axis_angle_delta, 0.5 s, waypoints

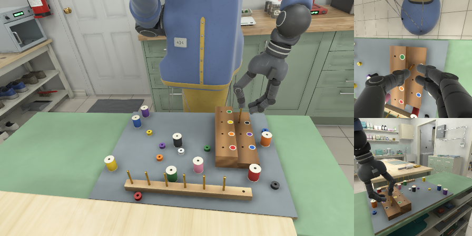R 482 285 114, 6 -30 -95, -17 94 -30, 13, tips 0 -18 176, 15 17 178, -15 16 178. Camera 1079 272 509, -73 -30 -61, -32 94 -9

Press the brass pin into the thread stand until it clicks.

position: 0.2 -0.2 -1.3; rotation: 0.77 0.37 0.53 0.2; gripper: 1.2; thumb: 0.0 0.0 0.1; index: 0.0 0.0 0.0; middle: 0.0 0.0 0.0
